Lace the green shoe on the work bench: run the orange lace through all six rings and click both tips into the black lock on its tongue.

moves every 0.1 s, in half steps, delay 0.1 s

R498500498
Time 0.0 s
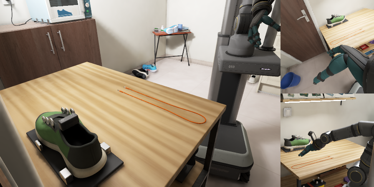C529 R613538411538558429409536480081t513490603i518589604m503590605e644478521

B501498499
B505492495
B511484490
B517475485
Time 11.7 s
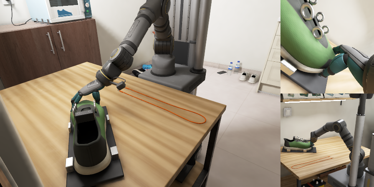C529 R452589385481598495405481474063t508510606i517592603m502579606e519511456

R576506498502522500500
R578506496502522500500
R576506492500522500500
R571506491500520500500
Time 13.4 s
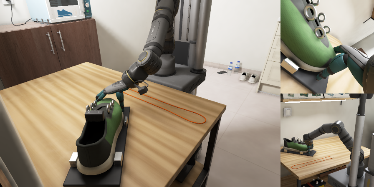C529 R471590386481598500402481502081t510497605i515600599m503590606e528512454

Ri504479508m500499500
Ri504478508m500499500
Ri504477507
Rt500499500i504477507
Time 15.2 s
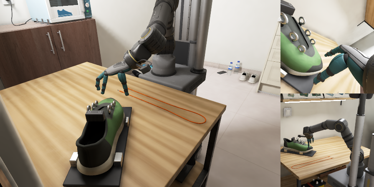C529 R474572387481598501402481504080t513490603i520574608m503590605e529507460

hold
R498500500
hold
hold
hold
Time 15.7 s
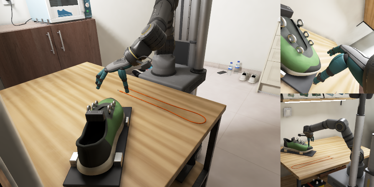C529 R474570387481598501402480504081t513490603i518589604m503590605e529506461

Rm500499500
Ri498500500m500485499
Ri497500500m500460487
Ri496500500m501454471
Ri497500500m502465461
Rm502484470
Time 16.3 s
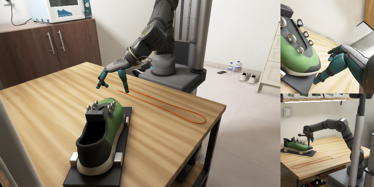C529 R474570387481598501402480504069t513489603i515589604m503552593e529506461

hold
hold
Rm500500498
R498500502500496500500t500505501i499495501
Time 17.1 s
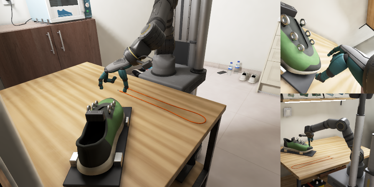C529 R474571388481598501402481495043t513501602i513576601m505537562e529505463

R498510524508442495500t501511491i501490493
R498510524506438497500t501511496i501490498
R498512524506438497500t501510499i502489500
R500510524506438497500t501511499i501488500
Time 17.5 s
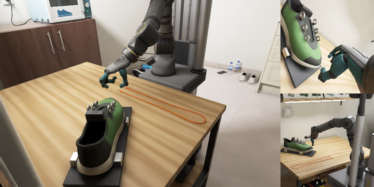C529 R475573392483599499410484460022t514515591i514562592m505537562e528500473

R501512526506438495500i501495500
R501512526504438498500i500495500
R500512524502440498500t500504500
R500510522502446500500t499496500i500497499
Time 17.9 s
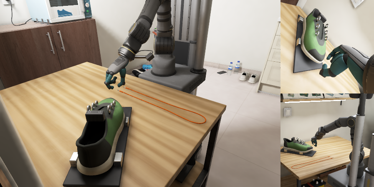C529 R475575397486599497432487428009t515524590i515554592m505537562e526498483

R498508518502452500500t500502498i502492496m500500498
R498508516502458502500t500501500i500500499m500499500
R498506516500460502500t501503500i500502501m500500501
R500508516502460502500t500501500i499501501m500500501
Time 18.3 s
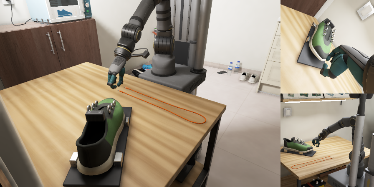C529 R475577400487599494455488411005t514525590i516550590m505536562e526497487

R500508516502458502500t501505498i501494498m500500498
R502508516502452502500t500501500i500499500m499500500
R500508518502446504500t500500501i500503501m500500501
R500510520502440504500m500500501
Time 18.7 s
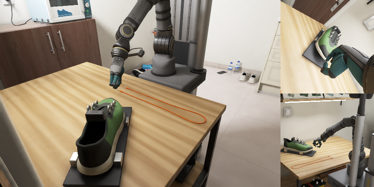C529 R475579403488599492480489403002t515528589i516549590m505536562e525497488

R500510522503436506500
R500510522503436506500
R500512524505438506500
R498512524507438505500
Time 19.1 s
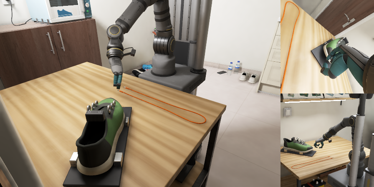C529 R475580407488599488519491402005t515527590i515552591m505536562e522498486

R498514524509438505500
R498512524510438503500
R500512522512438503500
R500512522512438501500
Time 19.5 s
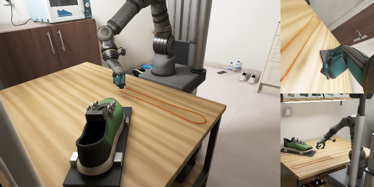C529 R476583411489599489555497416005t515527590i515552591m505536562e517499481

R500512522512438501500
R498512524512438501500
R500512522512438499500
R500512522512440499500
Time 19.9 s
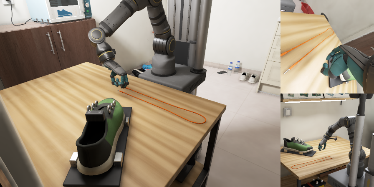C529 R476585416492599492582503443005t515527590i515552591m505536562e512502475

R500512520512440497500
R500512522512442497500
R500512522512442495500
R500512522509442493500
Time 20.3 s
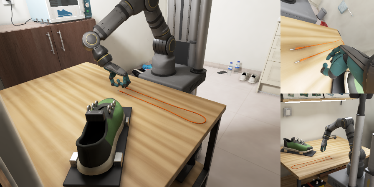C529 R476587420495600497597504478005t515527590i515552591m505536562e507507470

R500512520509440493500
R500512522507438491500
R500512522507438491500
R498512522505438491500
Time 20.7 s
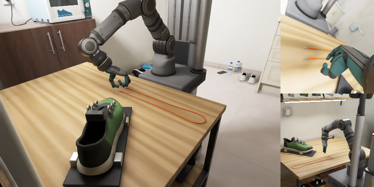C529 R476589424500600501599499515005t515527590i515552591m505536562e503511465

R498512522505438491500e500518476
R500512522503438492500
R500510522501440492500
R502510520501448492500e490502503
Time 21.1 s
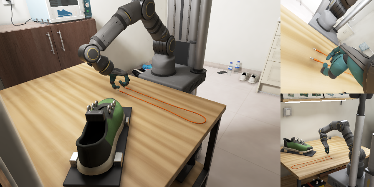C529 R477591428505600505585493551005t515527590i515552591m505536562e503514461

R500508516499462494500e480500516
R499504510500476498500e478500518
hold
hold
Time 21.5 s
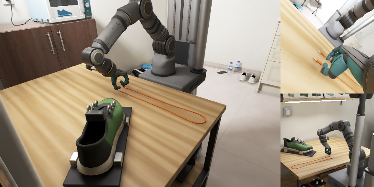C529 R477593430507600506571491570005t515527590i515552591m505536562e500514462

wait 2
R500500500
R500502500
R502506500
R502510500
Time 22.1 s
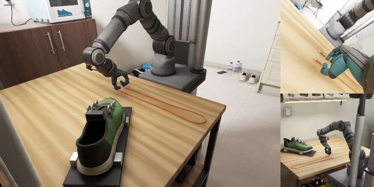C529 R477593430506600506571491570005t515527590i515552591m505536562e500514463

R504512498
R504512498
R504512500
R502512500
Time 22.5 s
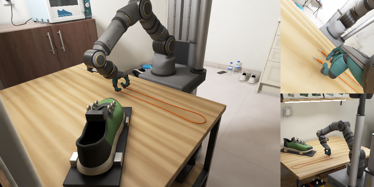C529 R477595430506600506571491570005t515527590i515552591m505536562e499515462

R502512500
R500512500
R500512500
R500512500
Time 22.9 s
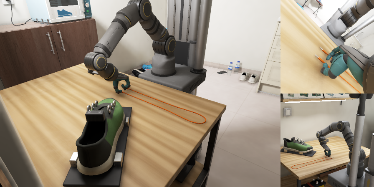C529 R478597430506600506571491570005t515527590i515552591m505536562e499516462

R500512500
R500514500
R498514500
R500498500
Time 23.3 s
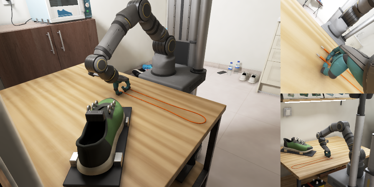C529 R478599430506600506571492570005t515527590i515552591m505536562e499516461

R500498502
Rt500499502
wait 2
R498500500
hold
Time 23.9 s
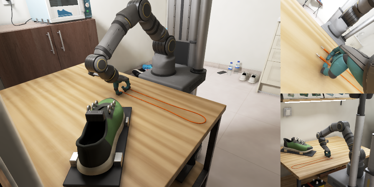C529 R478599430506600506571492570005t514527591i515553591m505536562e499516461

hold
R500502500
R500504502t500499500
Rt501501500i500499500
Rt500504500i500495500
R500504500
Ri500495500
Rt500502501i500495500
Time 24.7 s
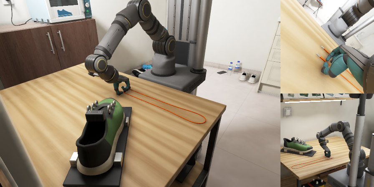C529 R478599430506600506571492570000t514530590i515549591m505536562e499516461

Rt500502501
Rt500502501i500496500
Rt500503501i501496500
Rt500503500i501495499
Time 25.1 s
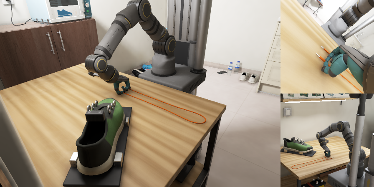C529 R478599430506600506571492570000t515532590i516545592m505536562e499516461

Rt501505497i501495497
Rt501512493i502488492m500500498
Rt503518488i504483487m500500497
Rt503518488i504483487
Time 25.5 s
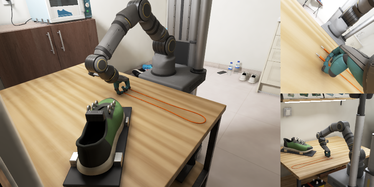C529 R478599430506600506571492570000t515532590i516544592m505536561e499516461

Rm500500497
hold
Rm500500497
hold
Rm500500497
hold
R498496500m500500498
R498488500m500501498
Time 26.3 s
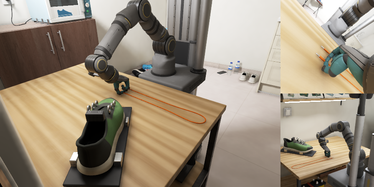C529 R478599430506600506571492570000t515533590i516543591m505536555e499516461

R497478492498510500500t503517489i504484488
R494472483498522500500t502513492i503488491
R489474467496538500500t501509495i502491495m500501498
R486480457494550501500i502492495m500501499
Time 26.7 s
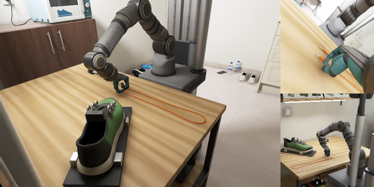C529 R478596428506600505575492566000t515533590i516543592m505537553e499516462

R483486449492558499500t501510495i502491494
R483486448492560499500t502512493i503489492
R483488448492562497500t502514492i503487491
R483488448492562497500t502516490i503486489
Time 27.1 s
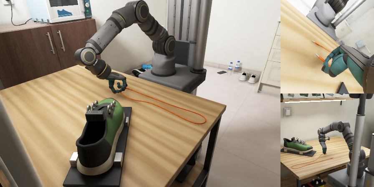C529 R475593420507600499592494539000t515532591i516543592m505538552e496518462

R481488450489562495500t503517489i504484488
R477490452489560495500t503519487i504483486
R470492459491560493500
R460494466491562493500
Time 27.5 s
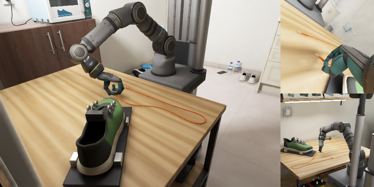C529 R472591410507599491600493502000t515533591i516543592m505538552e493519463

R453496473491562491500
R449498477491562489500
R448498479491560489500
R447498477493560487500
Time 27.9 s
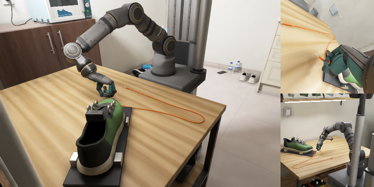C529 R464590404508598484593487465000t515533591i516543592m505538552e490520466

R451494475493560487500
R457492468492560485500e499496508
R464488463492560485500
R471484457492560485500
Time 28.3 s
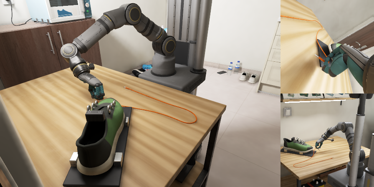C529 R456590399509597476572477434000t514533591i516543592m505538552e488520469

R475482454492560483500
R477480452492558483500i504483486
R479478452492558481500
R483476449492558479500
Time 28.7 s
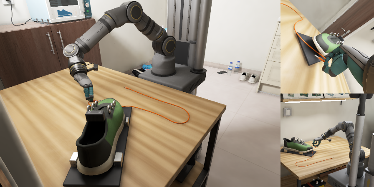C529 R451587391509595469541468414000t514533591i516543592m505538552e490518469

R491472447492554479500
R496466438492548481500
R502456423495536486500
R505446411497524492500
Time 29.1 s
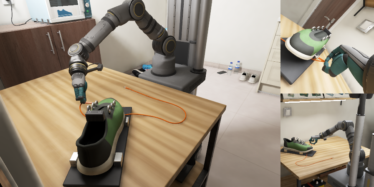C529 R448582381510592462505461408000t514533591i516543592m505538552e493516469

R509450411
R510460421
R510478443
R510488463498500500500t504518488i504484487
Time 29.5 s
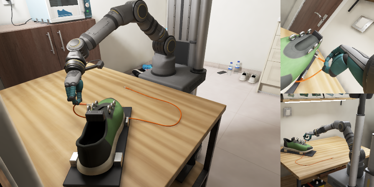C529 R449574366509591460494460408000t514533591i516543592m505538552e495518463

R508496481t503514492i503487491
R503498492t502510494i502491494
Rt502509495
hold
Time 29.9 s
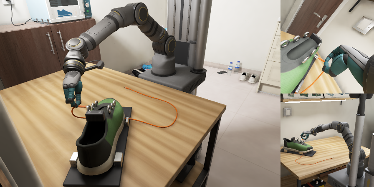C529 R451572361509591459494460409000t514533591i516543592m505538552e495520460

hold
R500500500500504498500
R502498500499510494500
R504498498499514492500
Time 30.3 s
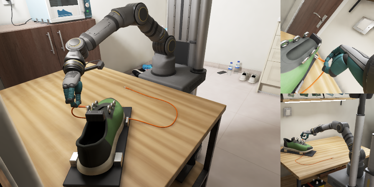C529 R451572361509591459494460409000t514533591i516543592m505538552e495520460

R506496499
R508498499500506498500
R510498501
R512500501
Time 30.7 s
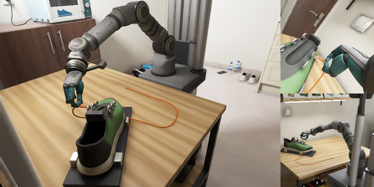C529 R452572360509590458486460410000t514533591i516543592m505538552e497518461

R512500501
R512500501
R512500501
R514500501
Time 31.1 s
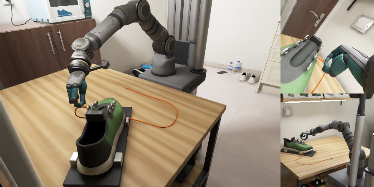C529 R454572360509590458486460410000t514533591i516543592m505538552e498517462

R514502501
R514500501
R512500501
R512500501
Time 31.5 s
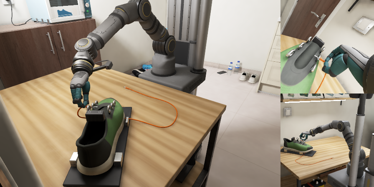C529 R457572360509590458486460410000t514533591i516543592m505538552e499516462

R512500501
R512500501
hold
hold
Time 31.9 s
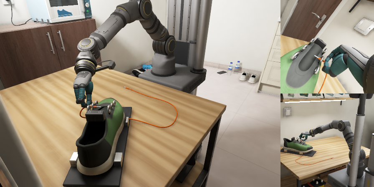C529 R459572360509590458486460410000t514533591i516543592m505538552e500514463

hold
Ri502491494
Rt502508495i502493495m500500501
Rt501501498i500501498m500500503
Rt501496499i499507499m500498506
Rt501494500i499509500m500498508
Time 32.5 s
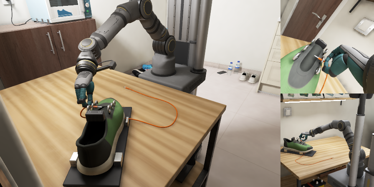C529 R460573360509590458486460410000t514532590i516544592m505538553e500514463

Rt501494501i499508501m500499506
Ri499504501m500500504
Rt500499500i500501500
Rm500500502
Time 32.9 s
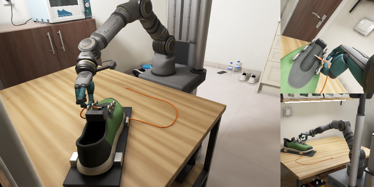C529 R460573360509590458486460410005t515527591i515553592m506536561e500514463

hold
hold
hold
hold
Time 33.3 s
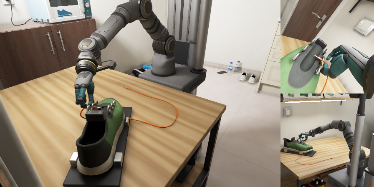C529 R460573360509590458486460410005t515527590i515553592m506536563e500514463

hold
R498492504
R499486508
R499478510504498504500
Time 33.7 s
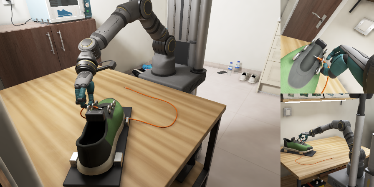C529 R460572360509590458486460410005t515527590i515553592m506536563e500514463

R503476510509498509500
R510480503516496516500
R518486500521496524500
R522492496523494528500
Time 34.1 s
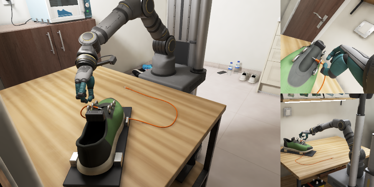C529 R460569362505593463489463408005t515527590i515553592m506536563e503512464

R522492498525494528500
R518494498521494524500
R514494499516496518500
hold
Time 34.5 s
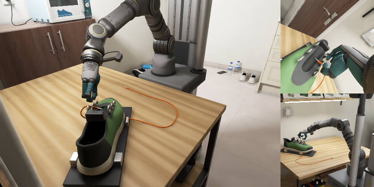C529 R463568362490597476498476403005t515527590i515553592m506536563e509511461

R502498500504500504500
hold
R500500500
hold
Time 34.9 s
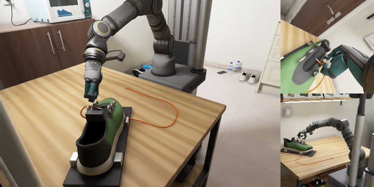C529 R464567362486597480499479402005t515527590i515553592m506536563e511510460

R500500500498500500500
R500502500494502501500
R502504502486504503500
R504508502478508504500
R504510502470512505500
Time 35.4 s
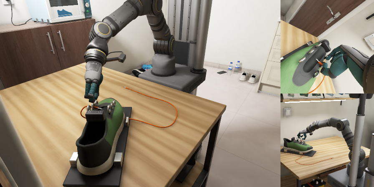C529 R464568361485596477499476403005t515527590i515553592m506536563e511510461

R504512502472512505500e476490537
R502510504478510504500e471494533
R504508504482506504500e480498522
R502508502484508504500e489498513
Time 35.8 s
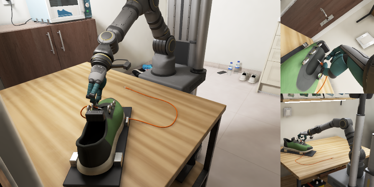C529 R465569361481591462493461408005t515527590i515553592m506536563e507508468

R502512500486506503500e504500498
R498512498488506503500
R494512497490504503500
R493508495t500502500i500498500
